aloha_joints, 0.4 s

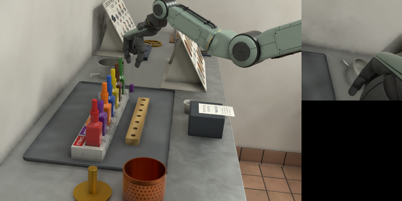R joints 36 55 52 -4 -68 7, 752 -478 134, 3 -2 -100, 74 -67 4, 17, tips 20 31 148, 20 82 150, 8 52 90, -13 48 80. Torso joints 679. Base. Camera 567 943 594, 7 -91 -40, -99 -10 6
[0.625, 0.959, 0.916, -0.070, -1.192, 0.116, 0.15, 0.020, 0.031, 0.148, 0.020, 0.082, 0.150, 0.008, 0.052, 0.090, -0.013, 0.048, 0.080, 0.679, 0.000, 0.000, 0.000]

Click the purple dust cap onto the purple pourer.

[0.616, 0.929, 0.773, -0.135, -1.016, 0.206, 0.15, 0.019, 0.030, 0.149, 0.019, 0.082, 0.150, 0.008, 0.052, 0.090, -0.013, 0.048, 0.079, 0.679, 0.000, 0.000, 0.000]
